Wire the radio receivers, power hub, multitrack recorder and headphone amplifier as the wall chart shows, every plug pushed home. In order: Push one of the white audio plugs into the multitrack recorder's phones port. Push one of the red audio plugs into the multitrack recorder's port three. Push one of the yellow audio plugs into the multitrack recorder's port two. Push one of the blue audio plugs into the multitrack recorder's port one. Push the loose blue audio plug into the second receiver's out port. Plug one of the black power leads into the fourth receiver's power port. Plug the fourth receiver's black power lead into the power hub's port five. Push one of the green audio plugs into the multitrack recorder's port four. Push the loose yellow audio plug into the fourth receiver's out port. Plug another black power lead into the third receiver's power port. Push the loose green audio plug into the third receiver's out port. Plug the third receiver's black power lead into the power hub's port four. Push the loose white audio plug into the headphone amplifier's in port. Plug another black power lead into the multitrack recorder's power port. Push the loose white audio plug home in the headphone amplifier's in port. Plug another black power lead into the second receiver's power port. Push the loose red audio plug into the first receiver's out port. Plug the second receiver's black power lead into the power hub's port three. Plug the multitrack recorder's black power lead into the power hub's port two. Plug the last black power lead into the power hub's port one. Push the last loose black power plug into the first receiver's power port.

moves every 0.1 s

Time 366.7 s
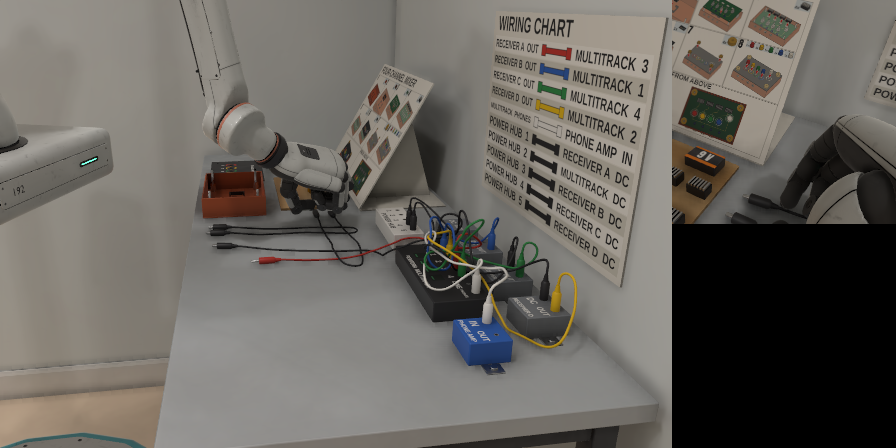C520 R488604545505590543596485522004t525548655i525585657m509562606r486557594l470556584e428454493

hold
Ri501500499
Rm499500500
R499500501
R498500504500501500500
R497502509500502500500i499500500m501500500
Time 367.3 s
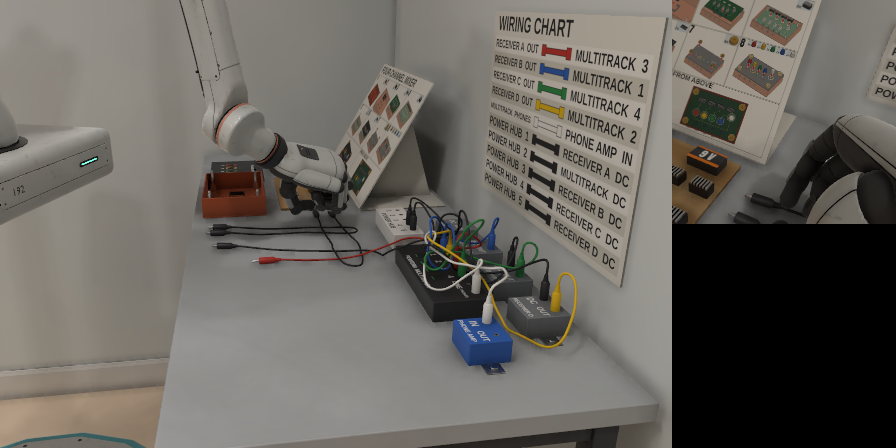C520 R488605545504590543596485522004t525548655i526585656m508561606r486557594l470556584e428454494

R495505515500502500500
R495510516500502500500
R496514513500502500500
R497514507
R498509503
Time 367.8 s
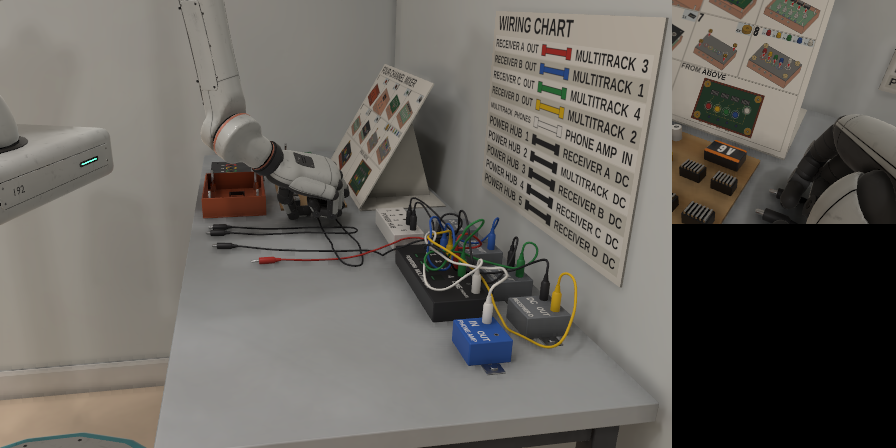C520 R486610552505590543597486518004t525548655i525585656m509561605r486557594l470556584e429460501

R499504500
R499502500t499500501
Ri500500501
hold
Rt499503501i500496501
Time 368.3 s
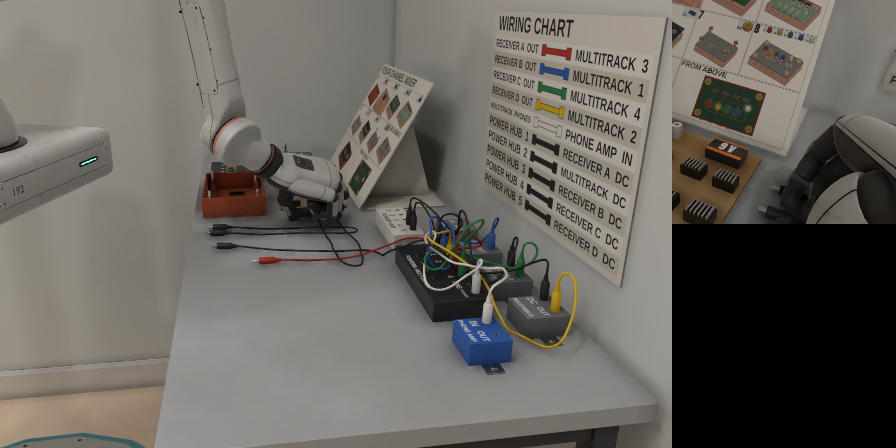C520 R486612553506590543597485518003t525549654i526585657m509561605r486557594l470556584e429460501

Rt499503501i500495500
Rt499503501i500495500
Rt499502501i501494500
Rt499502501i500498500
Rt499499500i500498498
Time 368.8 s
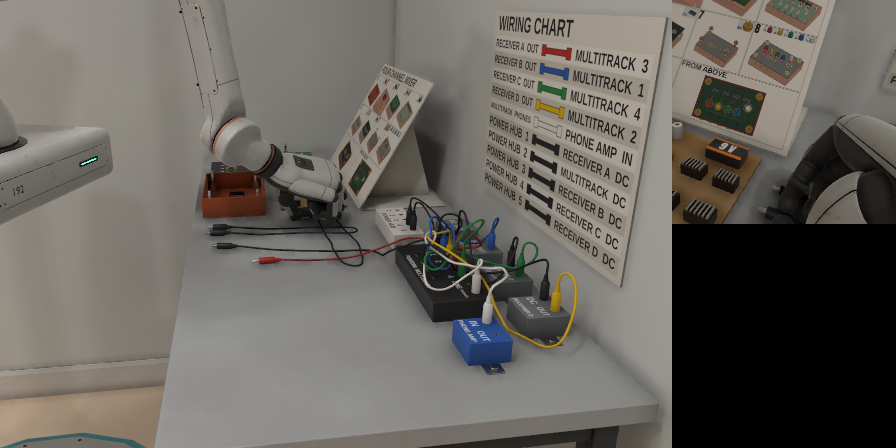C520 R486612553506590543597485518000t525553654i526580658m509561605r486557594l470556584e429460501

Rt499501499i500497497m500500496r500500496l500500497
Rm500499495l501500496
R499499499t500502500i501496499r500500496
R499496499m500500495r500500496l501501496
R499491499t500503499m500500495r500500496
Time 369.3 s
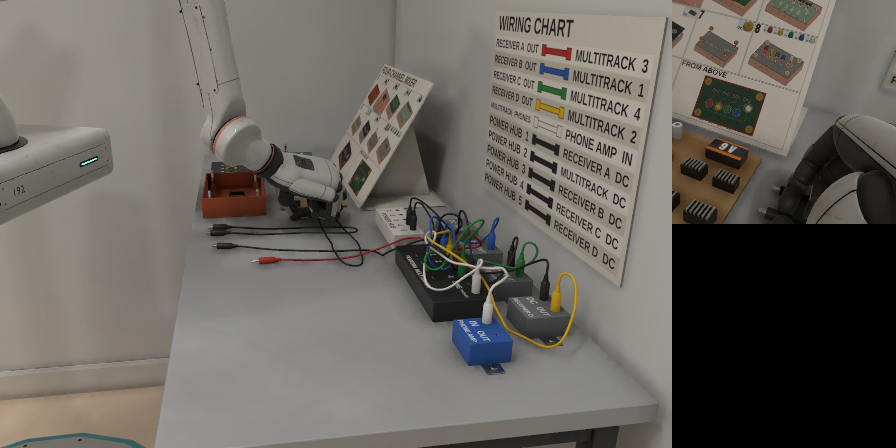C520 R486611553506590543597485518000t525552654i526578657m509561600r486557589l470556580e429460501

R499487499i500498500r500501496l500501497
R499488499t500503499i500499500m500501497l500501498
Rm500502499r499502498
Rr499501500
Rm500500501l500500501
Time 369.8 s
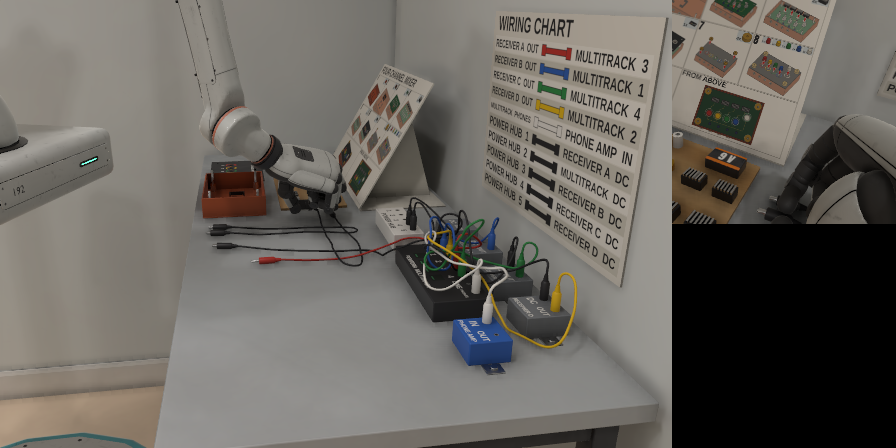C520 R486607553506590543597485518000t525552655i526579657m509563595r486559585l470558577e427457500

hold
hold
R499494499t501504498i501496498r500500499l501500500
R500488499t501505497m500501497r500501497l501501497
R507477498t501506497i501495497m500500496r500501496
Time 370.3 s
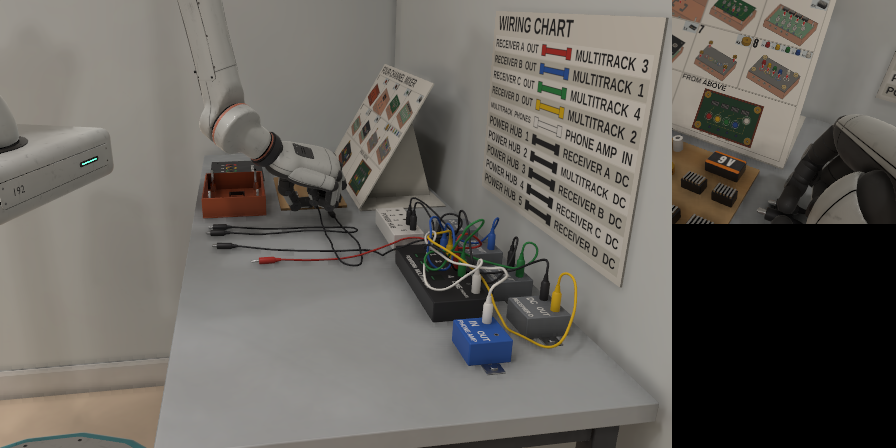C520 R486605553506590543597485518000t525553654i527579657m509562595r486559585l469558577e426455499

R516469498i500495498m500500496r500501496l500501497
R528463496500500500500m500501497r500501497l500501498
R534463494m500501497r500502498l500501498
R532465490501498501500t501507497i501494497m500501498r500502498
R522470486503496502500t501506497i501495498
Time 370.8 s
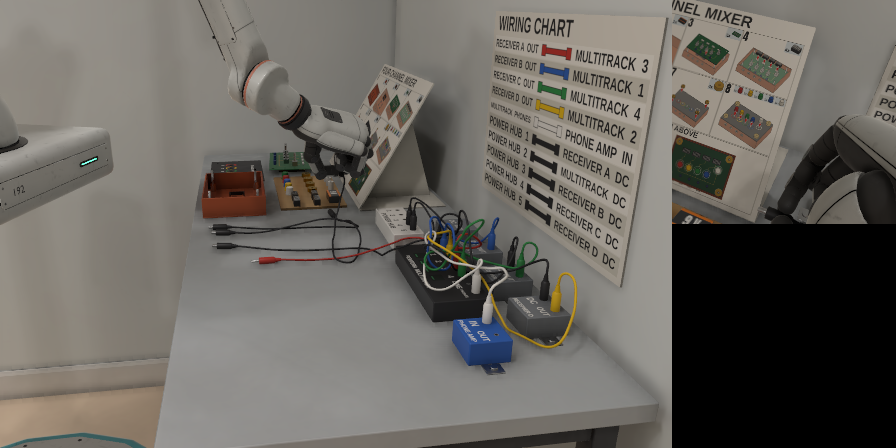C520 R500587551505590544597486519000t525553654i526578657m509563590r486561580l469560573e421446490

R514477485504494503500t501507497m500501499
R507485488505492504500i501494497
R504489489506491505500
R503489488506491506500t501508496
R501490487505490507500t501510495i501492496
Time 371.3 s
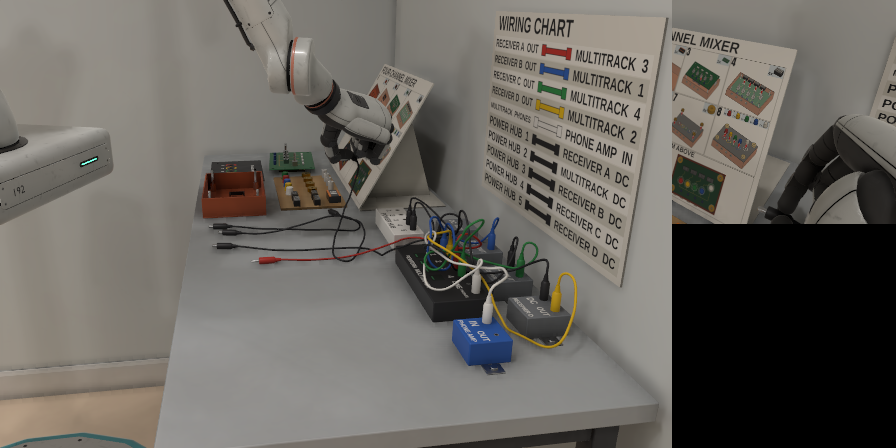C520 R505578544491585551595491531000t525553655i526578657m509564589r486561580l469560572e424444480

R500491488504489508500t502511495i502491496
R500490488503488509500t502512494i502490495
R500489487502487511500
R499489486501487512500
R499490486499486513500
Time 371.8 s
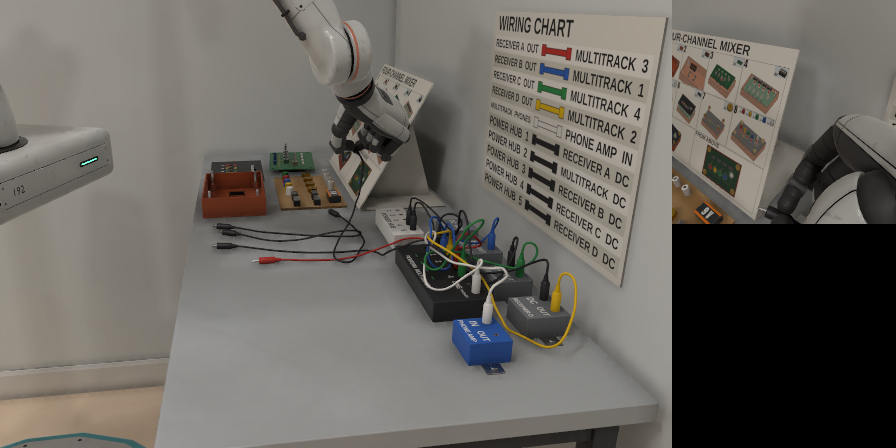C520 R505573538465579550586505551000t525553655i526578657m509564589r486561580l469560572e429448474

R500489487496485513500
R502489486492485514500
R502489485489484514500
R504489484485484513500
R506489484481485512500
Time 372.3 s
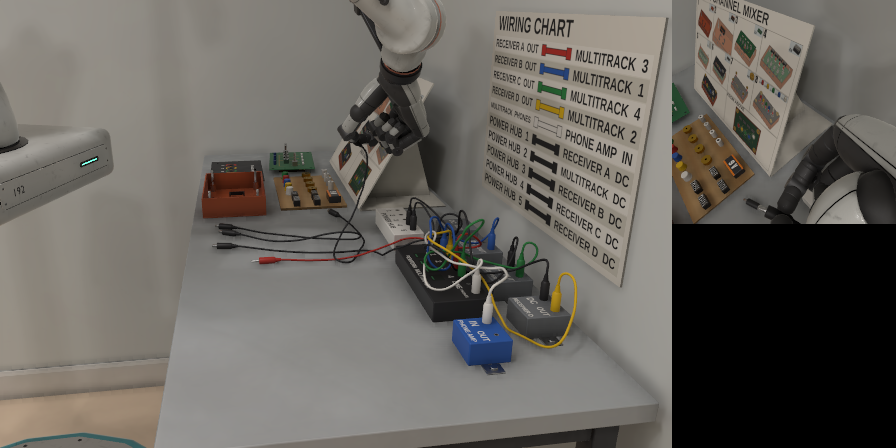C520 R505567528436574523565534568000t525553655i526578657m509564589r486561580l469560572e438459474

R508490484476485509500
R511493485472486504500
R513495486469488499500
R514497487467489493500
R515499488468490486500
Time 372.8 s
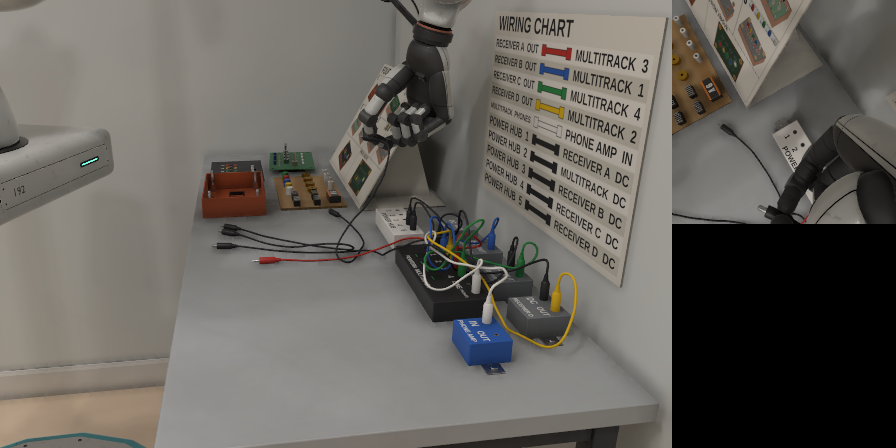C520 R513564516434570471551569551000t525553655i526578657m509564589r486561580l469560572e443473485

R516500490471490480500
R517501491474490475500
R517503492479490471500
R517504492484489469500
R517505493489488469500
